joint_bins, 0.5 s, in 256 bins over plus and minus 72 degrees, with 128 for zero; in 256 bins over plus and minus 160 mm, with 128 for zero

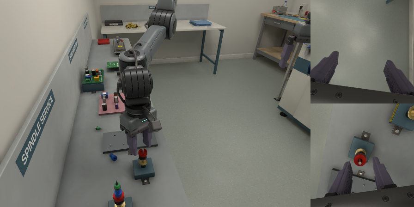R joints 18 18 37 58 -30 -82 150, 451 -566 1009, 2 1 -100, 33 -95 0, 43. L joints 91 1 -109 76 -70 6 -49, 494 -31 1205, 0 -2 -100, -57 -82 2, 94. Torso joints 740. Base. Camera 872 -699 1436, -78 33 -53, 39 92 1

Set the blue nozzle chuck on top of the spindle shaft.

119 129 168 126 113 142 108 75 128 128 128 128 128 128 128 255 128 128 128 128
